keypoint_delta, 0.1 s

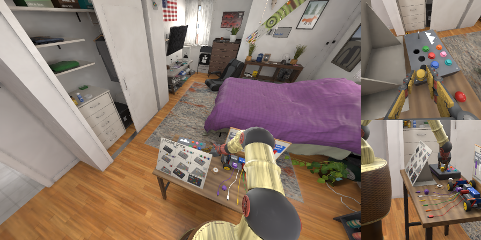R 200 911 614, -56 73 38, 56 0 83, 32. Base. Camera 1021, 0 66 76, 100 0 0

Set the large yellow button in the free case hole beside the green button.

R451499527499500496491500491 B500500500
